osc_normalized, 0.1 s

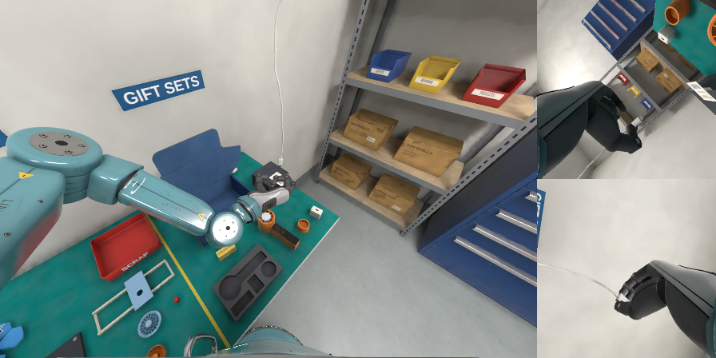R 580 -58 810, 95 -2 -32, 14 91 38, 12, tips 16 34 124, 21 60 125, 4 60 125. L 506 -18 245, 100 -4 -3, 4 100 4, 19, tips 17 -23 106, 17 -70 108, 6 -44 74. Base. Head 0 46. Camera 134 0 607, 70 0 -72, 0 -100 0

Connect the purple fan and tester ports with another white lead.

[0.000, 0.000, 0.000, 0.000, 0.000, 0.000, 1.00, 0.000, 0.000, 0.000, 0.000, 0.000, 0.000, 0.000, 0.000, 0.000, 0.020, 0.000, -0.001, 0.007, 0.001, 0.001, 0.63, 0.000, 0.000, 0.000, 0.005, 0.007, -0.003, 0.000, 0.000, 0.000, 0.000, 0.000, 0.000, 0.000, 0.000]
